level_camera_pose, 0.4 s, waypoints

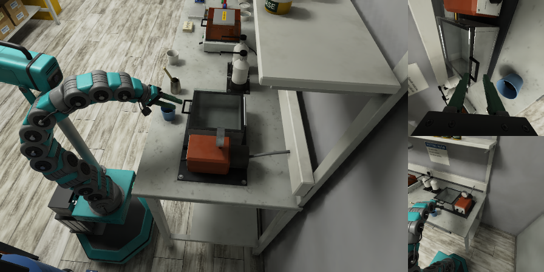R -104 720 703, 71 64 28, -68 74 4, 33. Camera 1715, 1 80 60, 100 -1 0
R474680426571564528432574504033

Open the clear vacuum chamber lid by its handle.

R482687430570565529431572506033
